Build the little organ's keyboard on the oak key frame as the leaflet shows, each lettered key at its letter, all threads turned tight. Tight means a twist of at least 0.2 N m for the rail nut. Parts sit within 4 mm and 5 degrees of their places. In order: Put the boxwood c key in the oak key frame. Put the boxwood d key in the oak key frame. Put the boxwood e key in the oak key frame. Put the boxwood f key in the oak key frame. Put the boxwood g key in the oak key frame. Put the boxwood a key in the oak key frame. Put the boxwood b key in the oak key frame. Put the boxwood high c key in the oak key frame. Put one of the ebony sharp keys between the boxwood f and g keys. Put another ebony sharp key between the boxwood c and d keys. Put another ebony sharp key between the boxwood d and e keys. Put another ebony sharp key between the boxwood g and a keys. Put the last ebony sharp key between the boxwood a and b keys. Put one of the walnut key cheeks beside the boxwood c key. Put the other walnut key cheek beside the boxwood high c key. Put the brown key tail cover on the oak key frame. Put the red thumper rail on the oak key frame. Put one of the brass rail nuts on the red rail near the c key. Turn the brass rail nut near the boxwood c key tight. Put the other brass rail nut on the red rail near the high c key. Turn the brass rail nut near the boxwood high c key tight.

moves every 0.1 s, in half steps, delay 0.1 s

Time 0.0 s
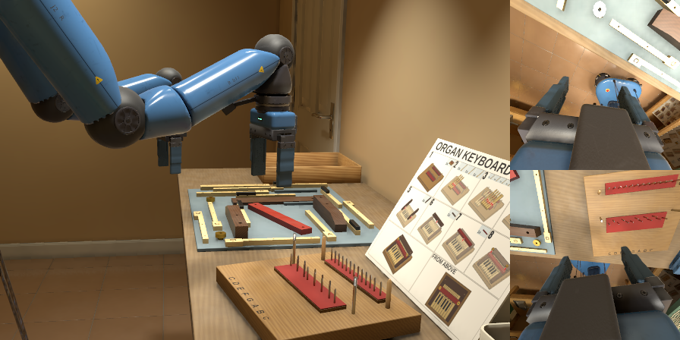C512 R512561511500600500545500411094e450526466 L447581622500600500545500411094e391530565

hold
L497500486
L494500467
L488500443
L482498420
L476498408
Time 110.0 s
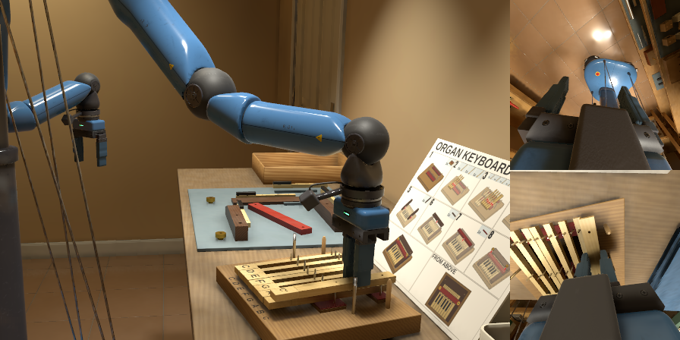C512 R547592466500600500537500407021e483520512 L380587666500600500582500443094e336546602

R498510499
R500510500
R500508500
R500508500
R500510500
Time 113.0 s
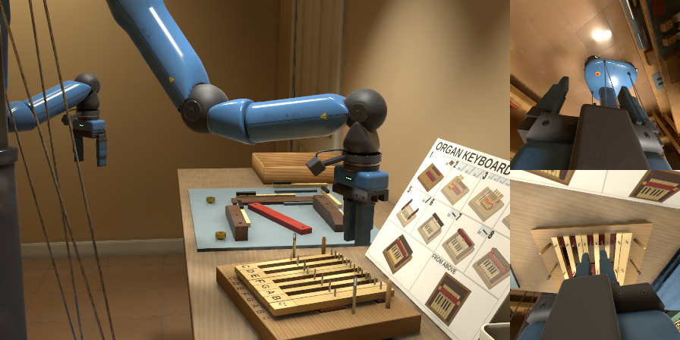C512 R551583491500600500552500414020e479529526 L380587666500600500582500443094e335546602

R520502618500458500500
R520502618500456500500
R519500620502456501500
R518500619503454499500
R520500618501454498500
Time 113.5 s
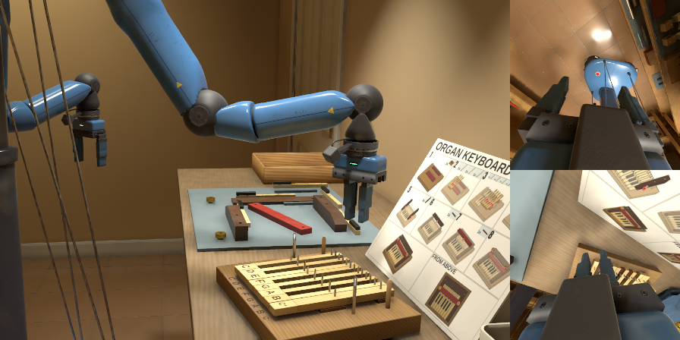C512 R557583525500600499582500442020e479533540 L380587666500600500582500443094e335546602

R520500618500454500500
R520498618502456501500
R520498618502458501500
R520500618501460498500
R519506617501462498500
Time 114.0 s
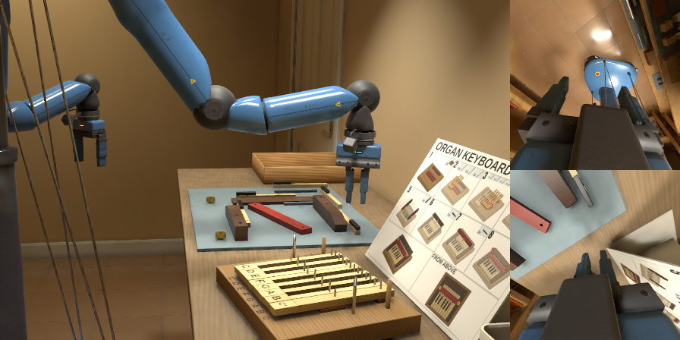C512 R563583562500600499599500486020e484530556 L380587666500600500582500443094e335546602

R518520605500466500500
R515534588502474501500
R509544554503484499500
R502546521501490498500
R501534503
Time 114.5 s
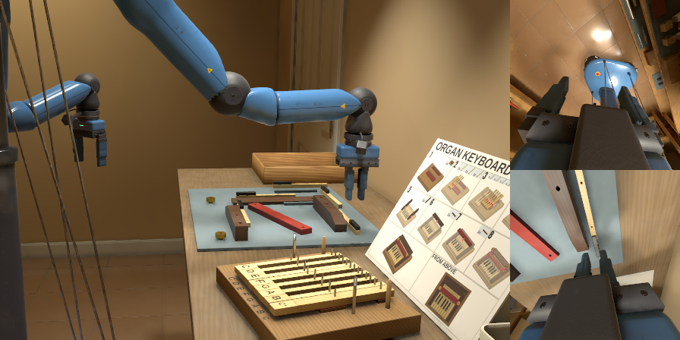C512 R566590584499600500599501511020e489524565 L380588666500600500582500443094e335546602

R501518498
R501508498
hold
hold
R500510500
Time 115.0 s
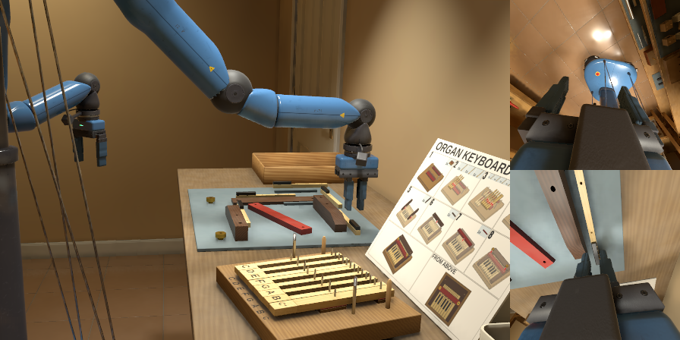C512 R566595585500600500599500513020e490523565 L380587666500600500582500443094e335546602

R500522500
R501534498
R501540498
R500532500
R500518500
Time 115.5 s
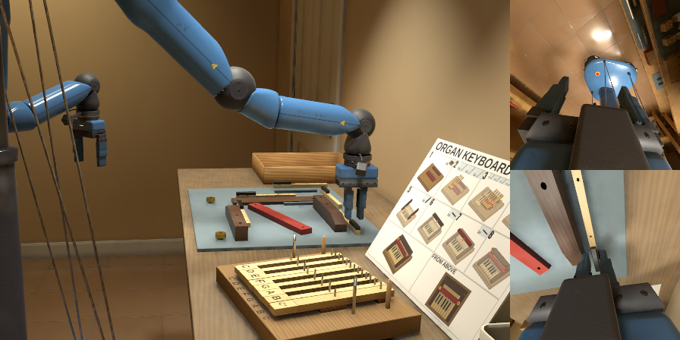C512 R567603585500600500599500513020e492521566 L380587666500600500582500443094e335546602

R500508500
hold
hold
R500500500500500500480
R500500500
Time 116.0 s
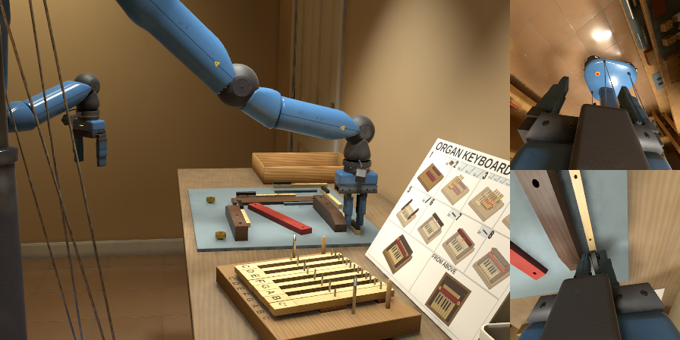C512 R567605585500600500599500512020e494520566 L380587666500600500582500443094e336546602

hold
hold
hold
hold
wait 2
R500480500
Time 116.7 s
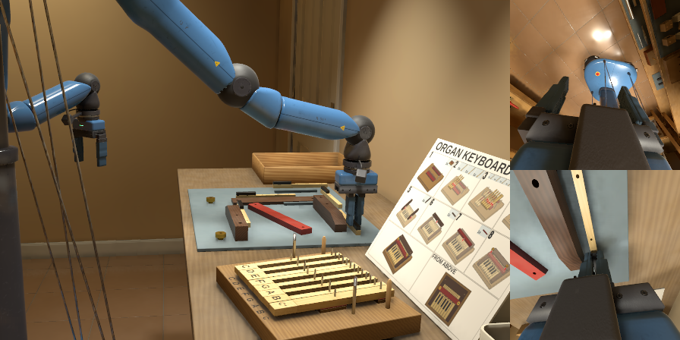C512 R567605585500600500599500512010e494520566 L380587666500600500582500443094e336546602

R498456499
R496430492500502500500
R492412480500508500500
R480414452500518500500
R468428422501528503500
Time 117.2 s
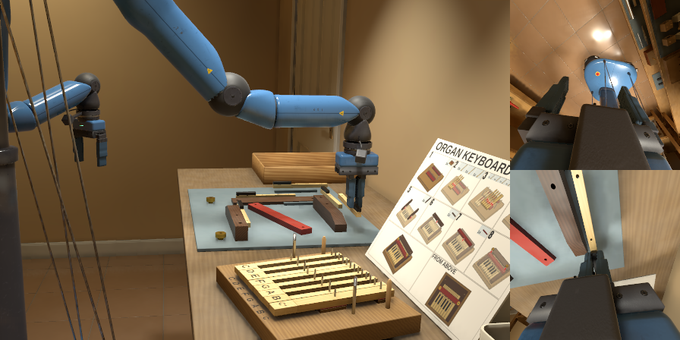C512 R566591583501600500600499510010e488525564 L380587666500600500582500443094e336546602

R459452401501536503500
R455476389499540502500
R451492384499544502500
R451498384499546502500
R452500382500548500500
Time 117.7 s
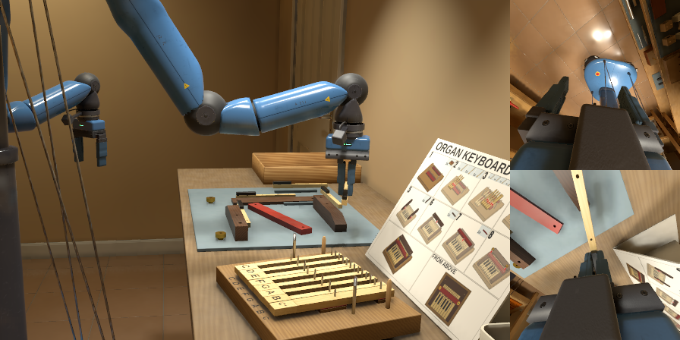C512 R555579556500600500597500476010e476535552 L380587666500600500582500443094e336546602

R452500382500550500500
R451500384499550502500
R453500385499550502500
R454500383499548502500
R451502384499546502500
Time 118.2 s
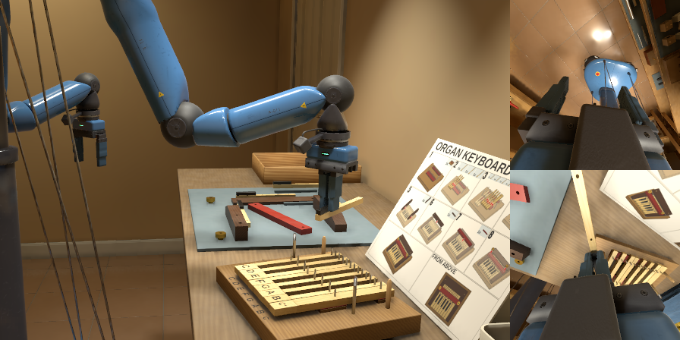C512 R542579524500600501575500434010e466539541 L380587666500600500582500443094e336546602

R453500385500544500500
R453500385498540499500
R455504389497534501500
R458512398499528502500
R470524424500516500500
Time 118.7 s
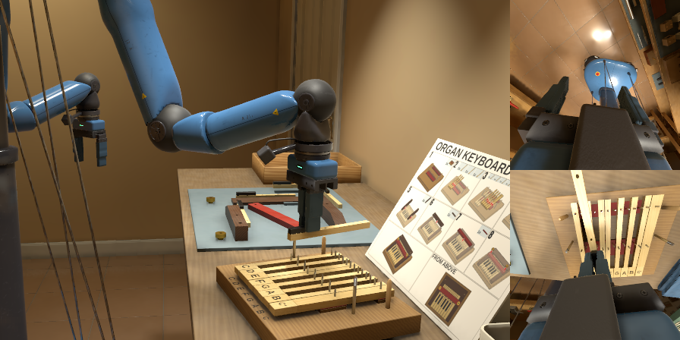C512 R529580492500600500544500410010e462540531 L380587666500600500582500443094e336546602

R481534453498506499500
R491530477497502501500
R497524493
R500516500
R501510503
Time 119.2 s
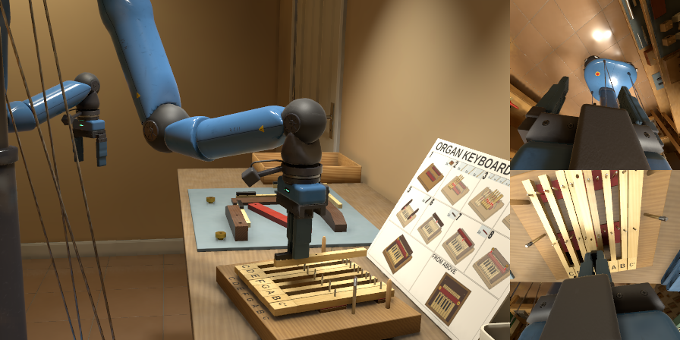C512 R524588480500600500536500407010e460539527 L380587666500600500582500443094e335546602

hold
hold
hold
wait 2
R498502499
R499506497500498500500
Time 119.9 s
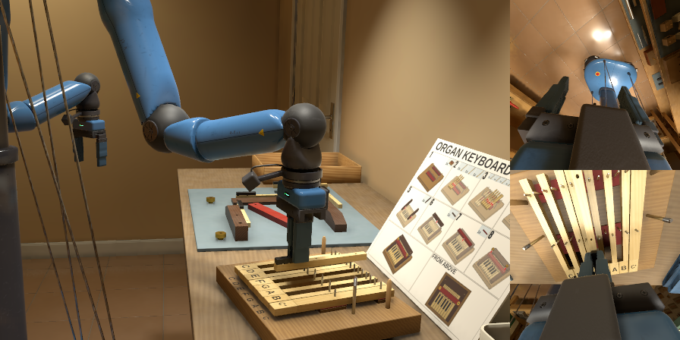C512 R524589480500600500536500407010e460539528 L380587666500600500582500443094e336546602

R499506497
R500504500
R500506500
R500508500
R500508500
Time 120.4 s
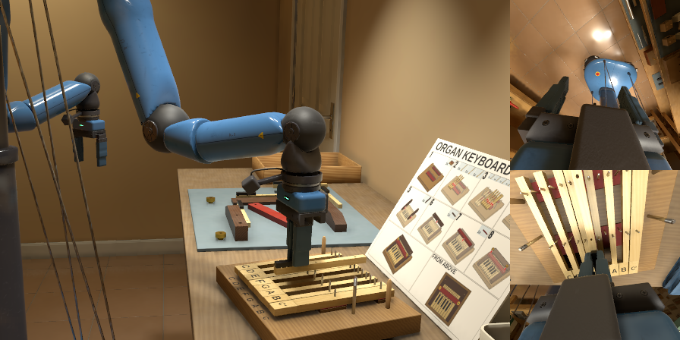C512 R524590480500600500537500407010e460539528 L380587666500600500582500443094e336546602

R500510500
R500510500
R500510500
R500510500
R498510499
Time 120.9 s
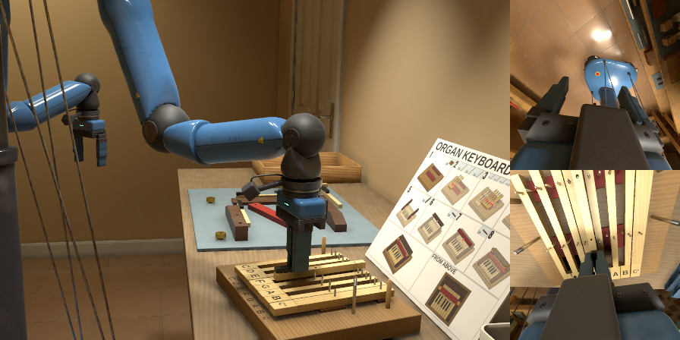C512 R524593480500600500537500407010e460539528 L380587666500600500582500443094e335546602

R498508499
R500508500
R500510500
R500510500
R500508500
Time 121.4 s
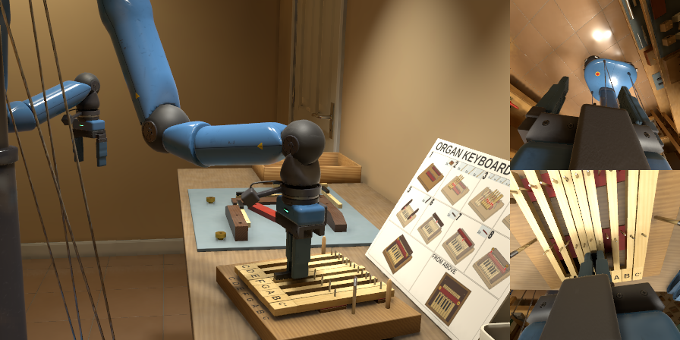C512 R524596480500600500537500407010e460539528 L380587666500600500582500443094e336546602

hold
hold
R500500500500500500510
R500500500500500500507
hold
hold
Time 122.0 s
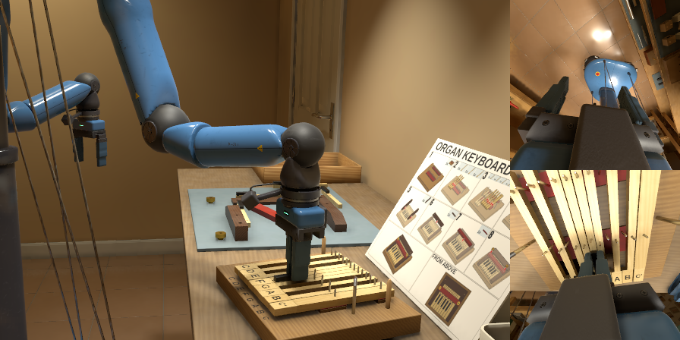C512 R524597480500600500537500407015e460539528 L380587666500600500582500443094e336546602

R500500500
hold
hold
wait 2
R500478500
R499458502500500500506
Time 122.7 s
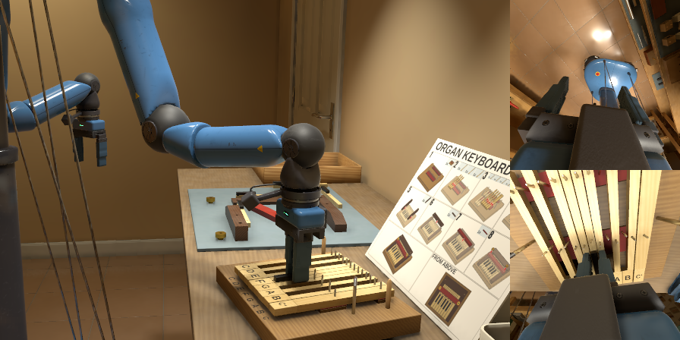C512 R524597480500600500537500407017e460539528 L380587666500600500582500443094e336546602

R498450513
R495450533
R492460568
R489474601500502500500
R485486621
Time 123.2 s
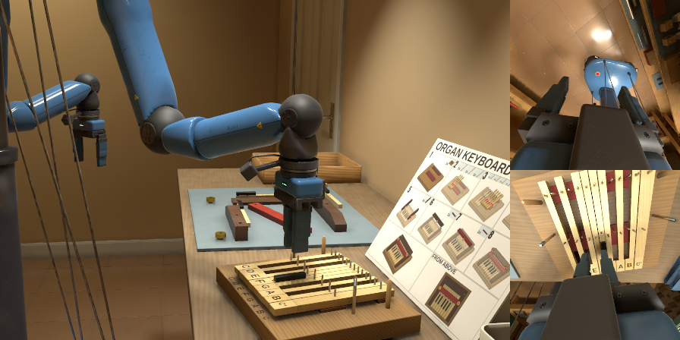C512 R523585488500600500537500407023e458541532 L380587666500600500582500443094e336546602

R483494627502504501500
R484500630502506501500
R484502630
R485502628503504499500
R485502628503506499500
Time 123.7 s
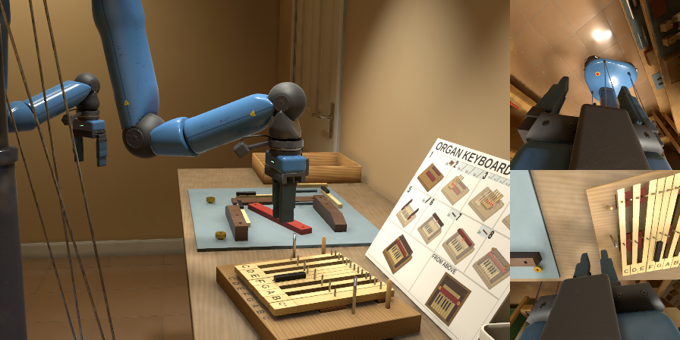C512 R519583523500600499534499406023e445546545 L380587666500600500582500443094e335546602

R484500630502506501500
R484500630502506501500
R484502630503506499500
R485502628503506499500
R484500630502506501500
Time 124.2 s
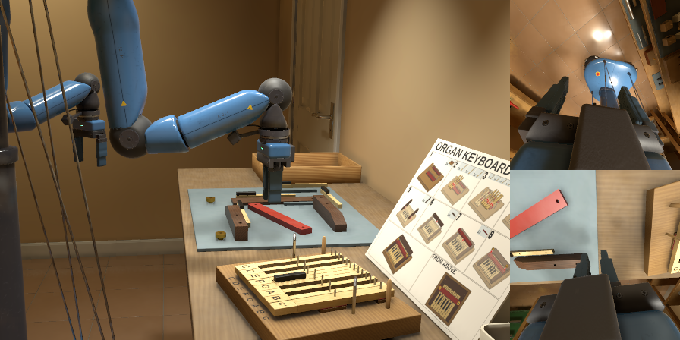C512 R514583558500600499529499404023e438547550 L380587666500600500582500443094e335546602

R485500631502506501500
R485500631503506499500
R485502631503506499500
R485500631503506499500
R484500630502504501500
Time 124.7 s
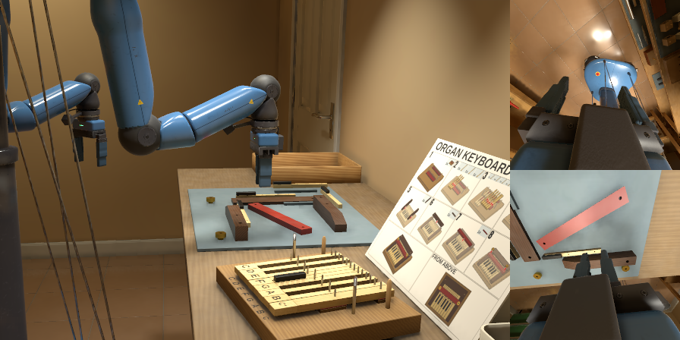C512 R509583594500600499523499403023e442546556 L380587666500600500582500443094e336546602

R484500630502504501500
R485500631503506499500
R485500631503506499500
R485504628502504501500
R485516621502504501500
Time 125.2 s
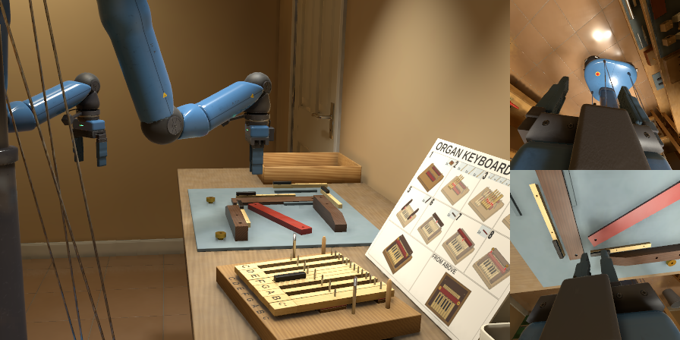C512 R504583633500600499518499402023e453540577 L380587666500600500582500443094e335546602

R488530606
R491544569503502499500
R496550534
R499538512
R499522502
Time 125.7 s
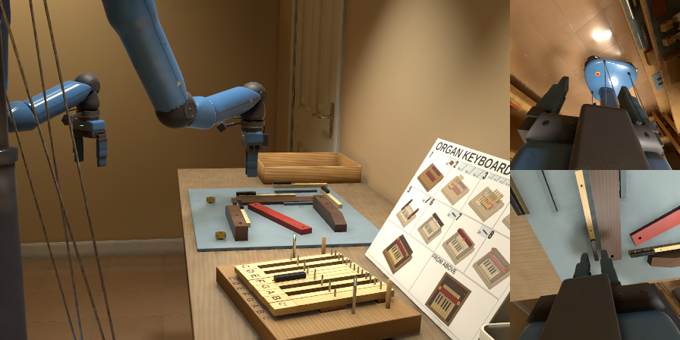C512 R502592652500600500516500401023e456535587 L380588666500600500582500443094e335546602

R500510500
R500504500500500500500
hold
hold
hold
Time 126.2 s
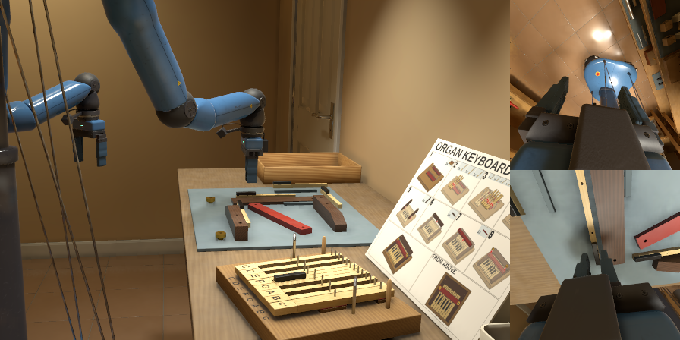C512 R502595652500600500516500401023e456535587 L380587666500600500582500443094e335546602

hold
R501510498
R501522498
R500534500
R500540500
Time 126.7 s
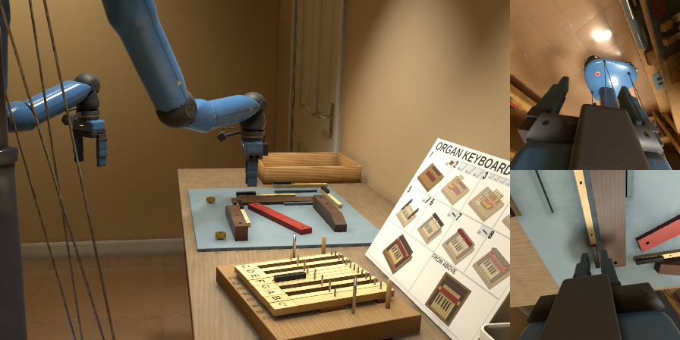C512 R502600652500600500516500401023e457535587 L380587666500600500582500443094e336546602

R500532500
R500518500
R500506500
R498502499
hold
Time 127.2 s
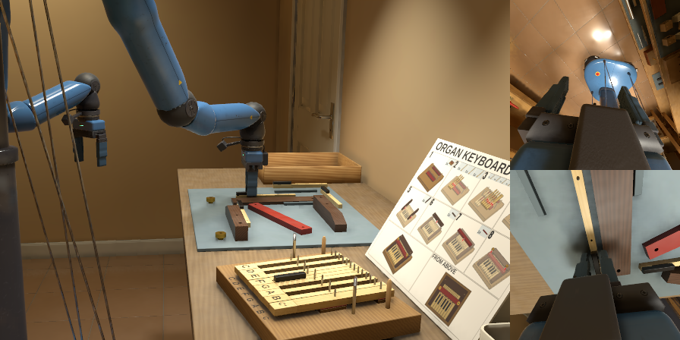C512 R502605652500600500516500401023e457535587 L380587666500600500582500443094e336546602

R500500500500500500477
hold
hold
hold
hold
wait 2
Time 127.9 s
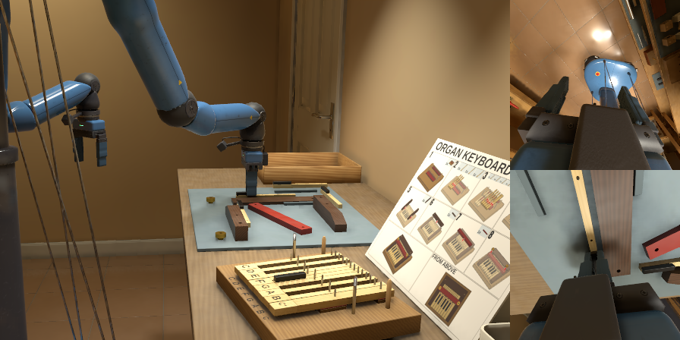C512 R502605652500600500516500401010e457535587 L380587666500600500582500443094e336546602

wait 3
R500480500
R500456500
R503428495
R509408487
R525410467
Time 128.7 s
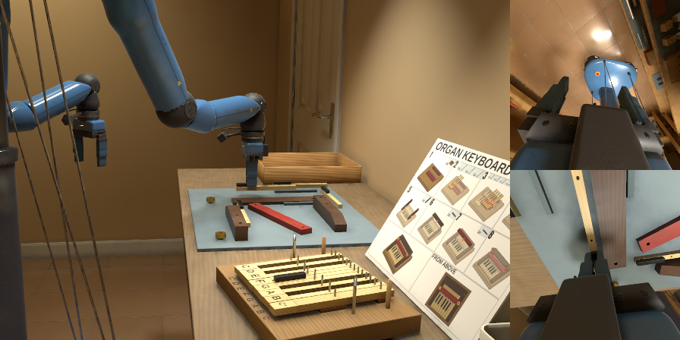C512 R503596652500600500516500401010e456535586 L380587666500600500582500443094e336546602

R542426442499498502500
R557454418499496502500
R564478401498494499500
R563492391498496499500
R558498387498496499500
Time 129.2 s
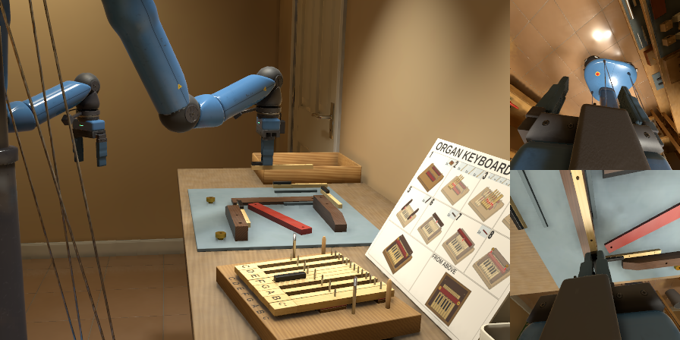C512 R515579635500600501519501402010e460537579 L380588666500600500582500443094e336546602

R552498385498496499500
R548498385498496499500
R543498381499496502500
R538500381499496502500
R535500378498496499500
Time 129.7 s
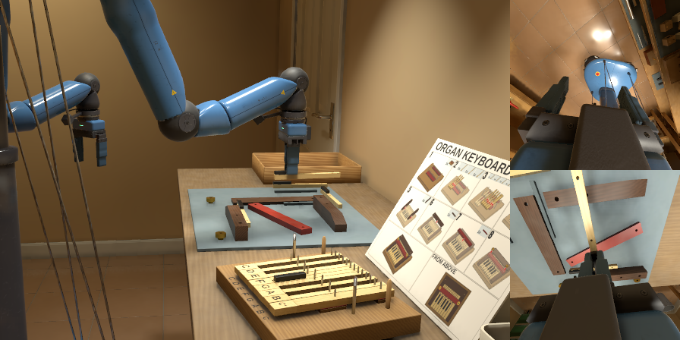C512 R529578603500600501523501403010e461540566 L380587666500600500582500443094e336546602

R529498377
R523498375498498499500
R517498376498496499500
R512500377497496501500
R507500376499496502500
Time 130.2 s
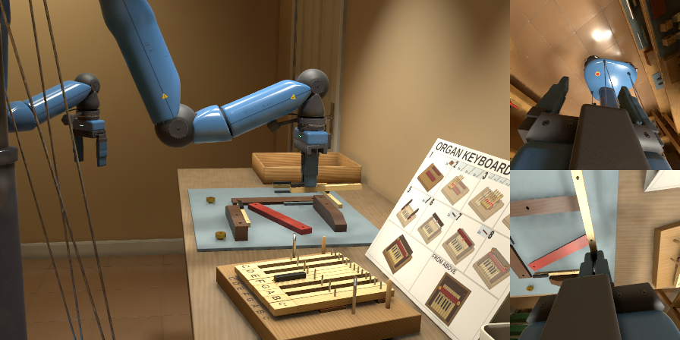C512 R537578569500600501526501403010e461542555 L380587666500600500582500443094e336546602

R502500373
R498498372498498499500
R491498375498496499500
R486498376
R481498375497496501500
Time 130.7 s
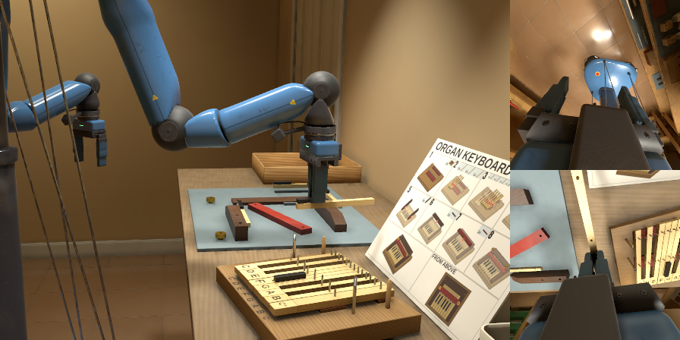C512 R537578534500600501529501404010e461542545 L380587666500600500582500443094e336546602

R476498376497496501500
R470500378
R466500380500496500500
R462498382
R455498382497496501500
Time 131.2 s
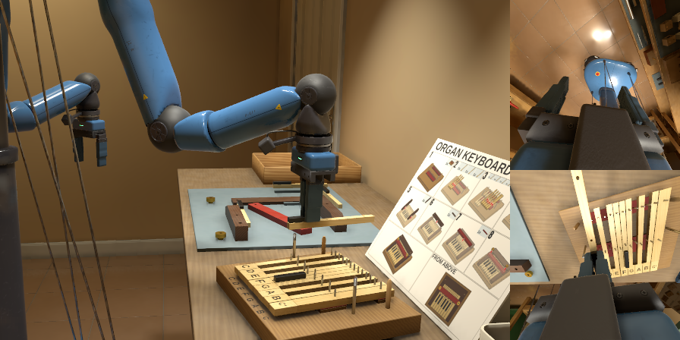C512 R530578500500600501532501405010e461540534 L380587666500600500582500443094e336546602

R450498386497496501500
R445498389497496501500
R445496399
R450496414500498500500
R460498438500496500500
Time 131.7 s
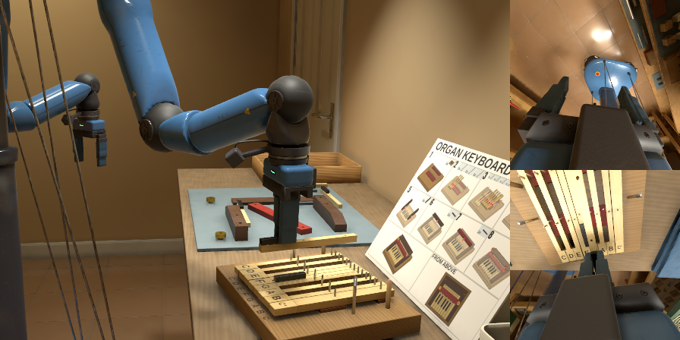C512 R516577469500600500536500407010e460538522 L380587666500600500582500443094e336546602

R473498462
R487500484
hold
hold
hold
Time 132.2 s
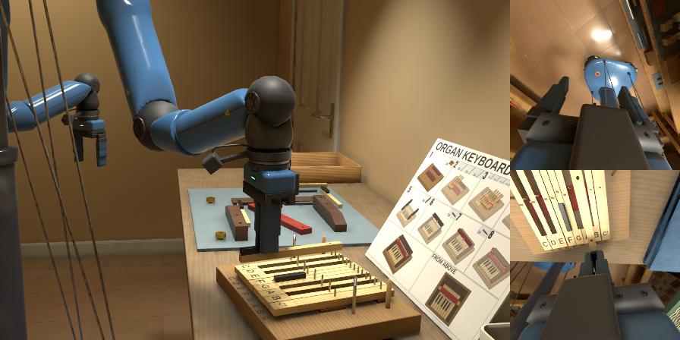C512 R510577460500600500537500407010e458537518 L380587666500600500582500443094e335546602

B501500500
B505502500
B512505500
B521509500
B529512500
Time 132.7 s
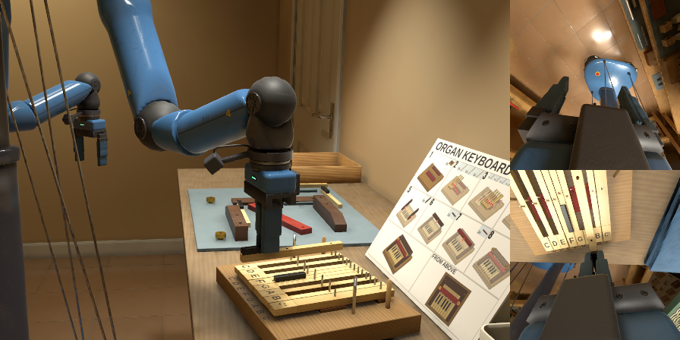C512 R510577461500600501537500407010e459537521 L381587667500600500582500443094e336546604

B534514500
B537515500
B538515500
B536515500
B533514500
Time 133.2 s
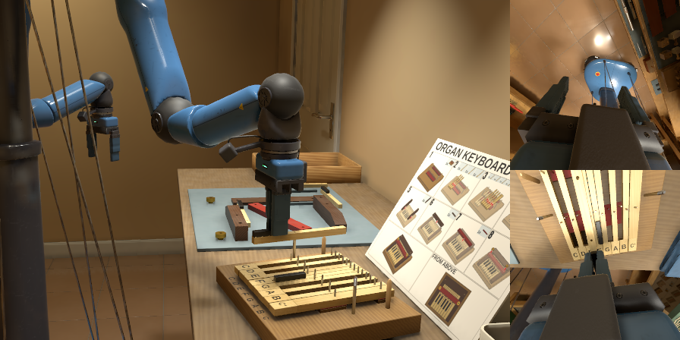C512 R516577485500600500537500407010e464537545 L386588691500600500582500443094e342546629

B528511499
B521508500
B512505500
hold
hold
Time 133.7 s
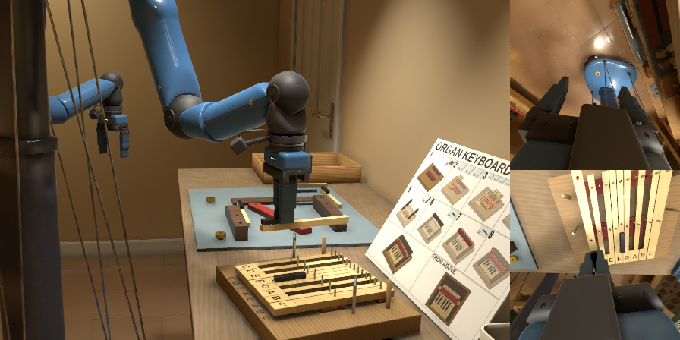C512 R518577497500600500537500407010e467537555 L389588703500600500582500443094e344546639

R495518487 B500500500
R494534488
R495540497
R499538502
R500530500
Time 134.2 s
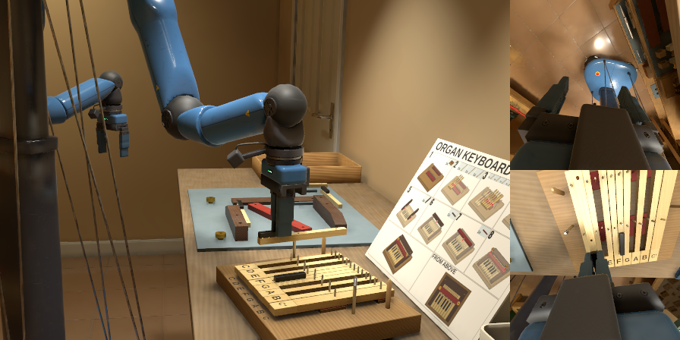C512 R517583495500600501537500407010e466537555 L389587702500600500582500443094e344546639

R499522497
R499514497
R498508499
hold
hold
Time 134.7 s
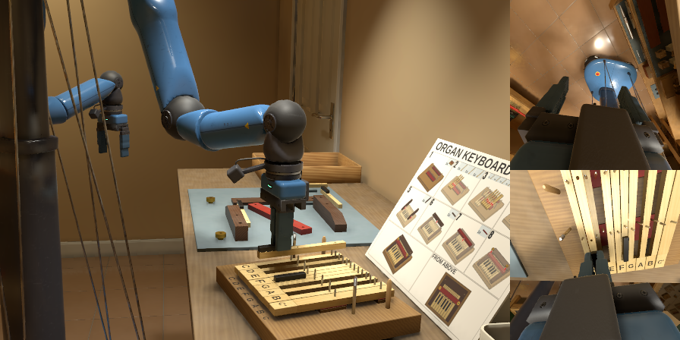C512 R517589495500600500537500407010e465537555 L389587702500600500582500443094e344546639

R502498501
hold
hold
hold
hold
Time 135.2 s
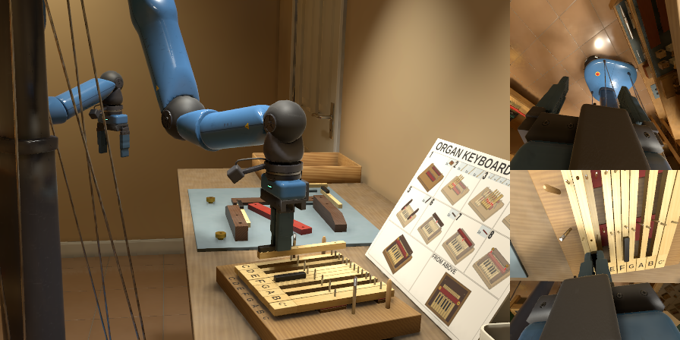C512 R517589495500600500537500407010e466537555 L389587703500600500582500443094e344546639

hold
hold
R501500503
R502502504
R501502506
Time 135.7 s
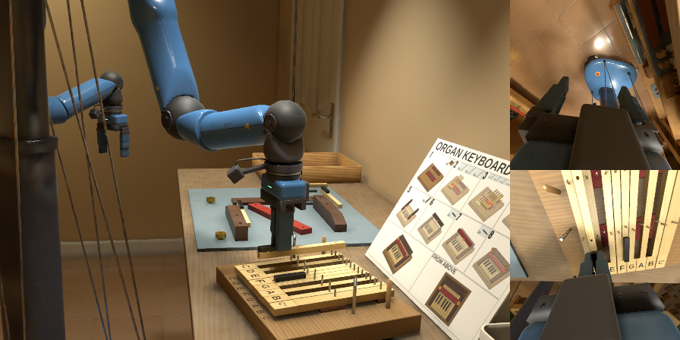C512 R517589495500600500537500407010e465537555 L389587703500600500582500443094e344546639

R501502506
R502504504
hold
R502504501
R500508500
